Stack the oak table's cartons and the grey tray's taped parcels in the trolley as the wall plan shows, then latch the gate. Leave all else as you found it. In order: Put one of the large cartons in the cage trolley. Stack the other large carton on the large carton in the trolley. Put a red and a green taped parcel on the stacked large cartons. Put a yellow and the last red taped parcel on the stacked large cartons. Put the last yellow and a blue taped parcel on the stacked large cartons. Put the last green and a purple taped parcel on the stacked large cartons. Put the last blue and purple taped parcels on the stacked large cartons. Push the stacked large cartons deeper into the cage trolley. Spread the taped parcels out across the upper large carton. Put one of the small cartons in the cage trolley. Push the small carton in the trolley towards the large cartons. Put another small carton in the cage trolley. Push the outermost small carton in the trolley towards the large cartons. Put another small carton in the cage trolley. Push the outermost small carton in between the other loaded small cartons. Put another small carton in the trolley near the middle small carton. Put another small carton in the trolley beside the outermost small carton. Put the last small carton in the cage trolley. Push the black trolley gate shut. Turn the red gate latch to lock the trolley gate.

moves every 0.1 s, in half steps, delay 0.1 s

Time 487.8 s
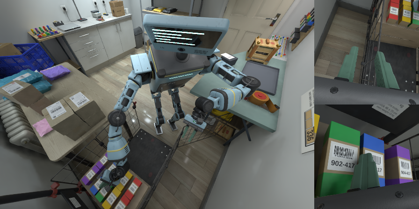C551 R406721259427558464432433529000e438641338 L540654307461573444418500557029e631613369

R482496514
R496480506
R519476519
R546486546
R558496560
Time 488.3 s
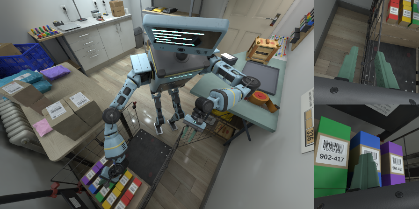C551 R406718264427558465432433529000e431637340 L540654307461573444418500557029e631613369

R561500561e481482507
R562498560e488486504
R560498559e492492502
R540508543
R515518517
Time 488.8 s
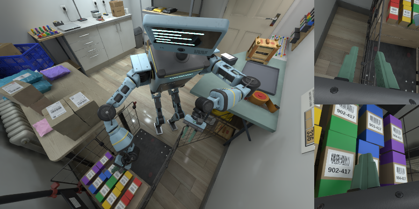C551 R422718280427558464432433529000e426633342 L540654307461573444418500557029e631613369

R501516502
R499508498
hold
hold
R500504500
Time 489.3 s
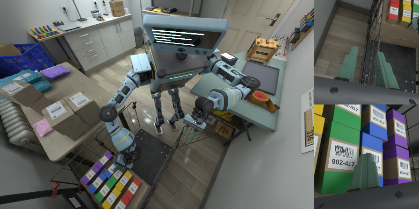C551 R423720281427558465432432529000e427634342 L540654307461573444418500557029e631613369

R498510501497502499500
R496510505
R490508507
R486510512
R482508514
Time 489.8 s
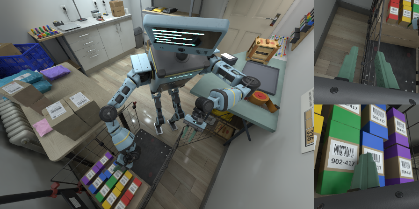C551 R422721282427558464432433531000e427635342 L540654307461573444418500557029e631613369

R484508513
R485506510
R488492508
R496474506
R510462515
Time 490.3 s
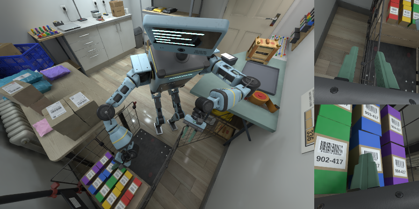C551 R419720284427558465432433530000e424634344 L540654307461573444418500557029e631613369

R523462527
R526466534
R525470532e488482506
R514482520e496484500
R505494506e498496501
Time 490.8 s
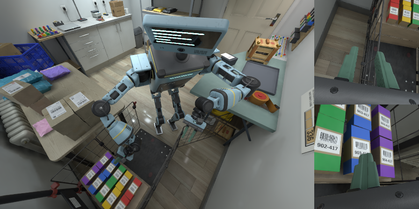C551 R425711292427558464432433530000e418629347 L540654307461573444418500557029e631613369

Re500502500
hold
hold
R507490496501504497500 L500496500
R516478492499512494500 L499490498499500503500
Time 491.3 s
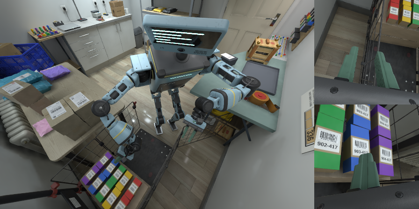C551 R425710292427558465432433531000e418628346 L540654307461573444418500557029e631613369

R528460485497520490500 L501484497
R539444480495526487500 L501480497499500503500
R545434477494532485500 L500476496498500505500
R546432476494534485500 L500474496498500505500
R548432475494534485500e529474474 L500474496498498505500
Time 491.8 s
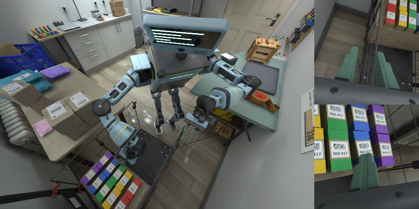C551 R434696287428566479434443548000e421625343 L540649306458571443418498557029e632612370

R548430475494534483500 L499472494498498505500
R548430475494534483500 L499472494498500505500
R548432475494534483510 L500472496498500505500
R549432482494532485506 L501474493498500505500
R548432489494532485506e530466480 L501472488498500505496
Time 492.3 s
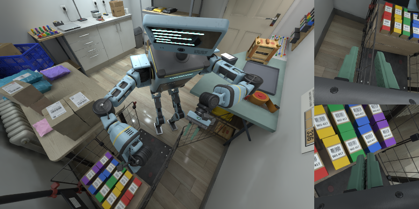C551 R448677281436577497445456571010e429619337 L540641305455568442418495557029e633609370

R546432501494534483500e525452483 L502470481498500505500
R544430511494534483510e514444493 L502468477498500505497
R543430518496534484500e512448496 L502468472498500505500
R542432521496534484509e508446498 L502468472498500505496
R543434523494532485500e506444504 L502468472498498505500e497498499
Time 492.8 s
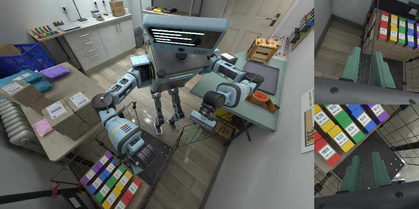C551 R460658283450586512464467588026e435607333 L540632299452565441418491557017e633607370

R545430522494532483509e505444506 L502466472497498504496e492488497
R544430520495534482500e506444508 L503468471497500504500e492484497
R542432521495534482509e504446512 L503470471498500505496
R546430519494534483500e505456509 L503466471498500505500
R546432519494534483509e502470508 L502466472498500505500
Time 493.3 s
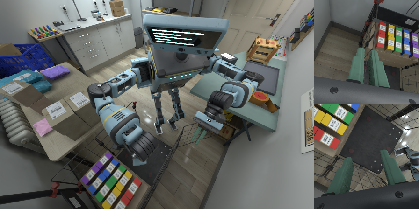C551 R472639289470593519489477597046e437591335 L541623291449561439418488557009e630604369

R543430518495534482500e500474509 L503468471498498505500
R543430518496532484508 L503468471498498505491
R543432518494532485500 L502468472498500505500
R542436517494530485503 L502472474498500505500
R531450513495524487500 L502476479
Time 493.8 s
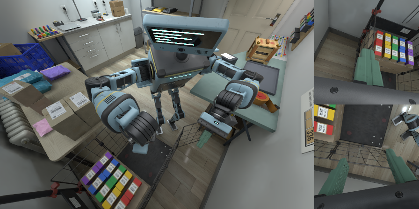C551 R485620295491598520517482597066e437584337 L542615284447558438419485556000e627602368

R522466507498516492500 L502484486
R511484503500508496500 L499492494498500501500
R503496501
hold
hold
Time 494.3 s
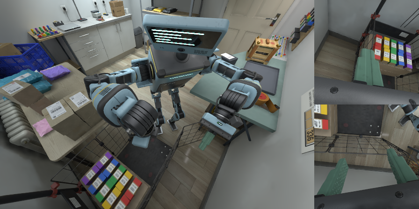C551 R488614296499598519526482595066e437581339 L542611281446557438419485556000e625601367

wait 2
R500502500 L502502499
Re499492503
Re499488503 L500502500e501494502
Re498486501 Le501490502
R500502500e496486500 L500504500e502488504
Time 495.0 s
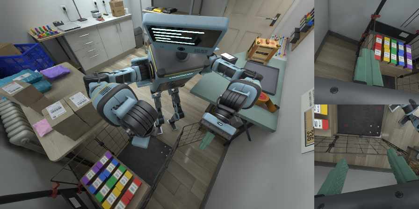C551 R488614296499598519525482595066e437580339 L542612281446557438419485556000e625601367

R500504500e494482501 Le502486504
Re494480501 Le500484504
Re496478502 Le500482504
Re496478502 Le500484504
Re496478502 Le498484505
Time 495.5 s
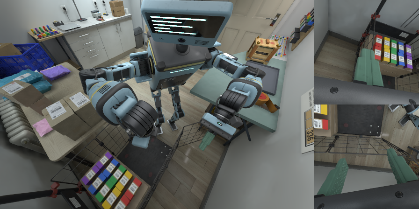C551 R488614296499598519525482595066e436574339 L542612281446557438419485556000e625596368

Re496472502 Le499478507
Re497470504 Le497478508
Re499470503 L500502500e497476508
Re499474503 L498500501e496480506
R501500502e499480503 Le496484506
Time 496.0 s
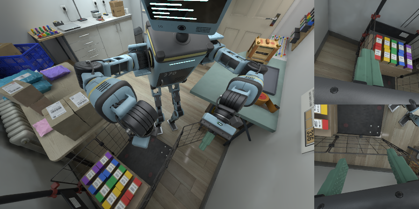C551 R489614296499598519525482595066e435567340 L542612281446557438419485556000e625590370

Re499482503 Le496486506
R500496500 L500496500
Re501492502 Le499492503
hold
L500494500
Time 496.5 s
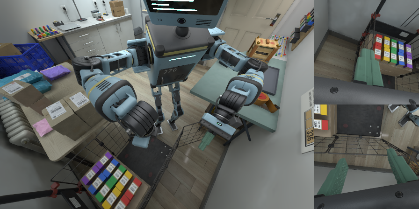C551 R489614296499598519525482595066e435563340 L542612281446557438419485556000e624587371

hold
hold
hold
B499500500
B492498497
B480496491
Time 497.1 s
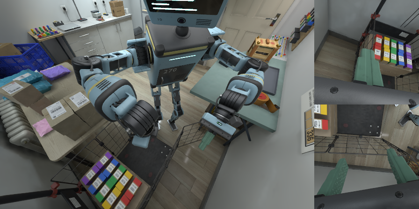C551 R488614296499598519525482595066e435563341 L542612281446557438419485556000e624587372

L496496506500500500500 B467493485
B455490481
B446488478
R497498504 B442488475
B442488475
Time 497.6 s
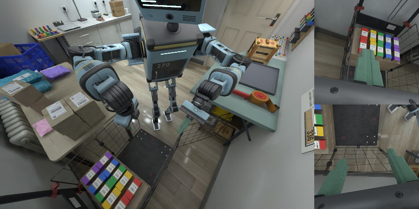C551 R464614323500598519533482593066e415563372 L517612304441557442424484563000e606587388

B446489477
B452490479
B462492483
L502502495 B475495489
B489498495
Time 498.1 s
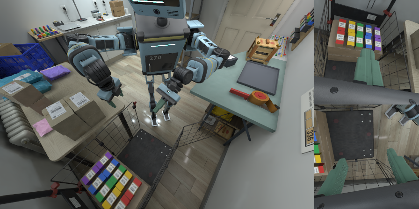C551 R445613350502598519539482590066e400563399 L496611327438557446428485568000e592587402

B499498498
B502495498
B502491495
B501486492
B501482490
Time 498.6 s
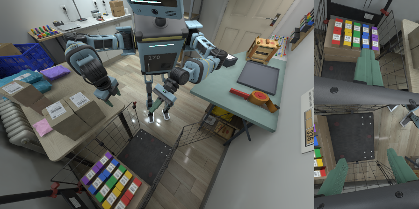C551 R441614350502598519540482590066e396563402 L491612326437557447429484569000e587587403

B502479488
B502476486
B502473484
B503470482
B503468481
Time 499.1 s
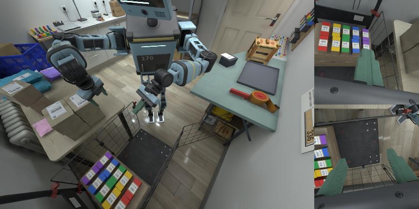C551 R420614351503598519545482587066e380563405 L470612325434557451433484572000e571587396

B503465480
B503464479
B503463478
B503463478
B503463478
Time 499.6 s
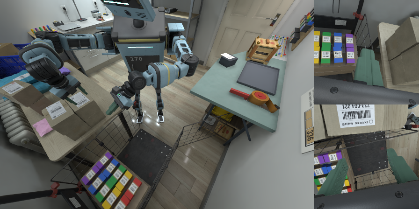C551 R390614354504598519552482583066e354563411 L437612324430557456439484578000e544587387

B504463478
B504463478
B503464479
B503467480
B503469481
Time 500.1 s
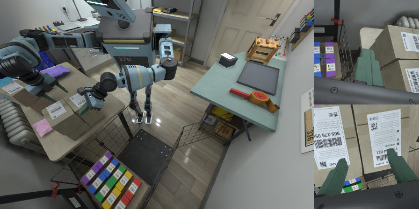C551 R359614360506598518559482579066e328563420 L403612326427557462445484582000e515587380

B503471483
B502474485
B502477486
B502480488
B502484491
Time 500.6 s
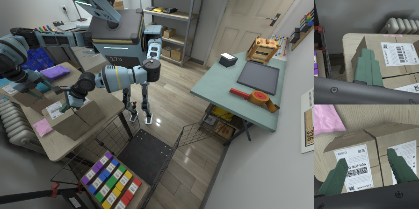C551 R337614366507598518564482575066e309563428 L379612330425557467451485586000e493587377

B501488493
B501493495
B500497498
hold
hold
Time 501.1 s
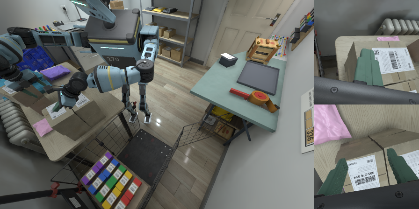C551 R330614368508598518565482574066e302563432 L371612331424557468452484586000e485587375

hold
hold
R500518500 L500518500
R501540502 L502540499
R500564504500502500500 L503564496
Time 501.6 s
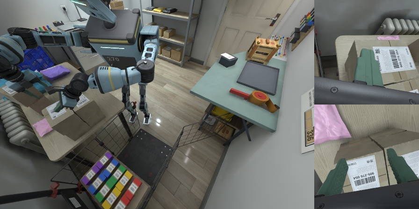C551 R330616368507598518565482574066e302563432 L372614331424557468452484587000e485587376

R500576504 L503576496500502500500
R500572504 L502572499
R501558502 L500558500
R500546500e500514496 L500548500
R501544502e502510495 L500544500
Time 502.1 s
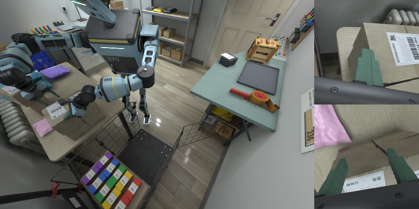C551 R330634369508598518566482573066e300571431 L372632330424557469453484587000e485597376

R502540499 L498540501
R502536499 L497536504
R504526495 L496528505
R509514491 L492512506
R512504489 L488504511
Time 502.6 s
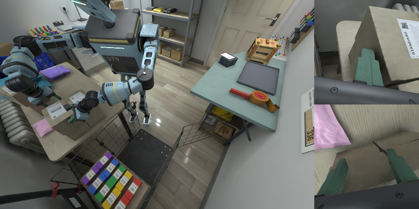C551 R331643368508598518566482573066e301574430 L371641331424557469453485587000e484602378

R514502488 L485502514
R511500490 L485502514
R512498489 L483500515
L483500515
hold
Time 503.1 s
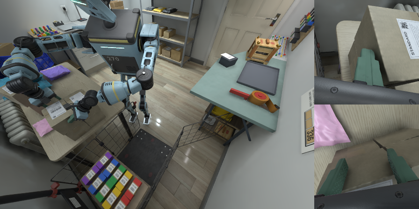C551 R332644367507598518566482573066e302575428 L370642332425557467451486586000e483603378

hold
R512498492 L482500518
R513496491 L480498522
R512494489 L477494521
R510490488 L476486519
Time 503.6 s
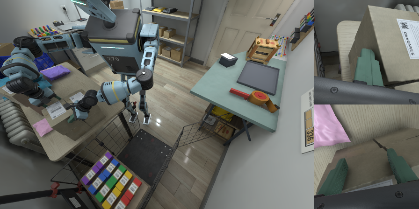C551 R333644367507598518566482573066e302575428 L370642332425557466451486586000e483603378

R508482485 L472478516
R505472484 L472466515
R506458486 L473450514
R506444486 L474436515
R507428487e511466495 L475422517
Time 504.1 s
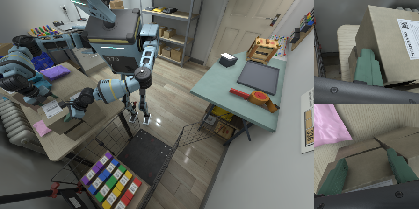C551 R331637365508598518566481573066e302573428 L369635330426558466450486586000e481599377

R508418489e511460495 L477414521
R508416489e514462497 L480410522
R508418489498498501500 L480410522502504504500
R506430490498492501500 L484424531504500503500
R503444492498486501500 L489440539505496502500
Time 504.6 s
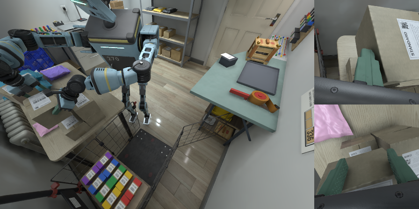C551 R330617364508598518565481574066e304565428 L368614330427559465448486585000e480588376

R501462493498478501500 L492456551509488500500
R497476495498472501500 L497470560511482499500
R496486493498468501500 L498480566513478498500
R497490490498466501500 L500486570513476500500
R499492489498464501500 L498490571513476500500
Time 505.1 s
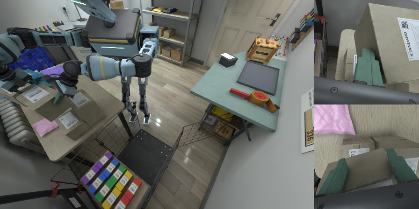C551 R327610364503598519545481588066e305562428 L372607340438564455431482570000e481579376

R502492490498464501500 L497490569515476499500
R502494490498464501500e512490492 L496488567514474502500
R503494489498466501500 L494488564514474502500
R506494490498470501500 L493490557513478503500
R509494491498476501500 L491490547511484503500
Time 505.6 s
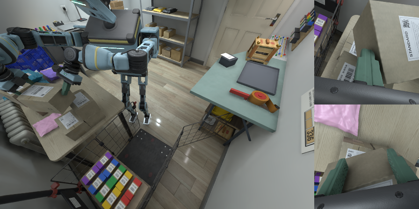C551 R324609362497598519513481597066e307561426 L374606355454571447413477544000e476574377

R510496493498482501500 L490492537508490503500
R511496495498488501500 L489492526506494504500
L489494517
hold
L488494508500504504500
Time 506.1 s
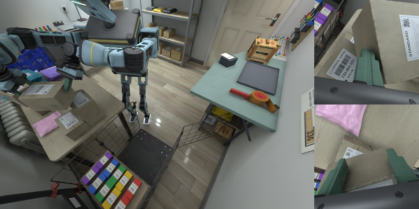C551 R324608361494598518500482598066e307561426 L374605360460574446409475534000e472572379

hold
R511496499
hold
B500500501
B500501504
L489494505 B500501507
B501501509
B501501510
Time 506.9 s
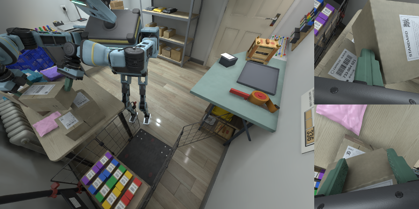C551 R325608360494598518499482598066e308561424 L376605360460574446409475533000e473572379

B501501512
B500501514
B500501516
B501501516
B501501516
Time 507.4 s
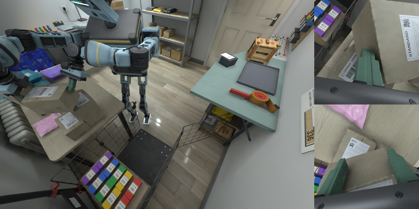C551 R332608355493598518494482598066e312561418 L383605357463574444407475528000e479572381

B501501516
B501501516
B501501515
B501501514
B501501512
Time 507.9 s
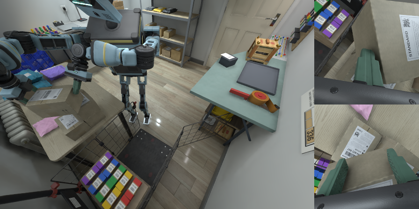C551 R341608348492598517488482598066e317561410 L391605353467574442406475522000e486572383

B500501510
B500501508
B500500506
hold
B500500501
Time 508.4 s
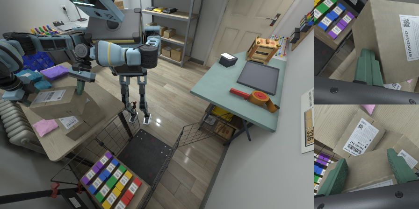C551 R346608345491598517485482597066e320561406 L396605352469574441405475519000e490572385

B501501502
B501501505
B500501508
B500500511
B501500513
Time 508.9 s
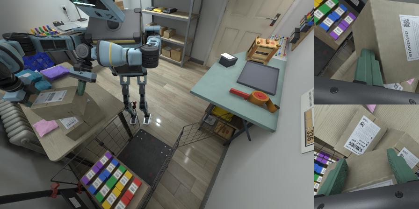C551 R348608343491598517483482597066e321561404 L399605351470574440405475517000e492572386

B501501514
B501502515
B501502516
B501501516
B501501516
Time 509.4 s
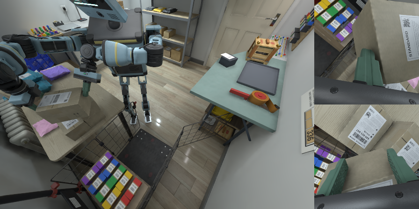C551 R357608338490598516478482596066e326561397 L406605349473574439404475512000e497572389

B501501516
B500501515
B500501513
B501501511
B501501509
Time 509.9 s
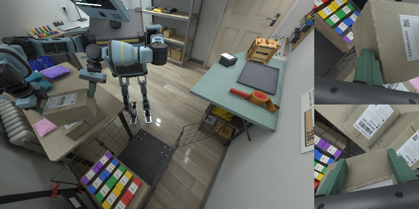C551 R366608334489598516472482594066e332561391 L415605347476574437403475506000e503572392

B500500506
B500500504
hold
B500500502
B500500504
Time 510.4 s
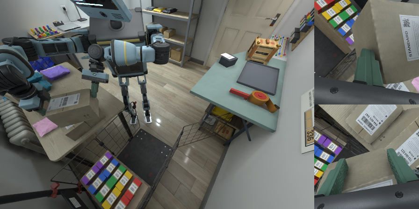C551 R369608332489598515470482594066e334561388 L418605347478574437403475504000e505572393

B501501507
B501501509
B501501511
B500501513
B500501515
